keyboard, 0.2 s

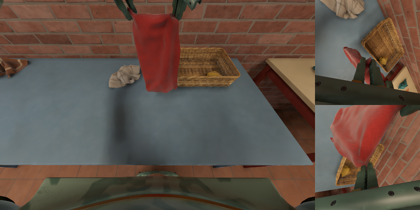R 56 103 379, 0 84 55, -62 -43 65, 2. L -78 98 381, 29 88 38, 72 -46 52, 12. Base. Head 0 56. Camera 497, 0 83 56, 100 0 0

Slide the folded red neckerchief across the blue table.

R> x1 L> x5 B 13 60 0.0
